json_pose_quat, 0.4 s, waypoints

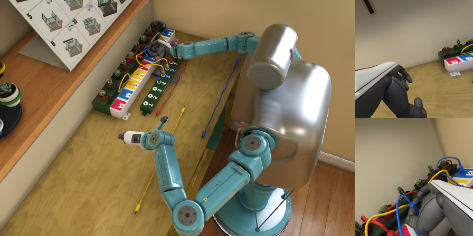R 747 -261 885, 71 60 -36, 63 -77 -4, 1, tips 18 36 106, 19 58 108, 7 45 62. L 538 259 939, 22 -35 -91, -94 -32 -10, 28, tips 16 -17 107, 16 -77 107, 7 -44 74. Base. Camera 119 816 2035, 23 -54 -81, -92 -39 0
{"right": {"position": [0.747, -0.261, 0.885], "rotation": [0.205, -0.779, -0.268, -0.529], "gripper": 0.001, "thumb": [0.018, 0.036, 0.106], "index": [0.019, 0.058, 0.108], "middle": [0.007, 0.045, 0.062]}, "left": {"position": [0.538, 0.259, 0.939], "rotation": [0.077, 0.789, -0.577, 0.194], "gripper": 0.028, "thumb": [0.016, -0.017, 0.107], "index": [0.016, -0.077, 0.107], "middle": [0.007, -0.044, 0.074]}, "base": [0.000, 0.000, 0.000]}

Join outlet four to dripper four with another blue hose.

{"right": {"position": [0.749, -0.261, 0.884], "rotation": [0.206, -0.779, -0.267, -0.528], "gripper": 0.000, "thumb": [0.019, 0.045, 0.102], "index": [0.020, 0.048, 0.103]}, "left": {"thumb": [0.016, -0.017, 0.106], "index": [0.016, -0.076, 0.107]}}
